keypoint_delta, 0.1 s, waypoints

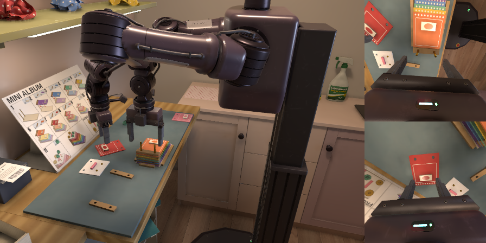R -291 549 932, 0 100 0, 50 0 -86, 54. L -117 497 827, 0 100 1, 97 0 -26, 95. Base. Camera 615, 1 46 89, 100 -2 0

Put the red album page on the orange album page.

R497504496499500501500501501 L489501482506500496496501499 B500500500
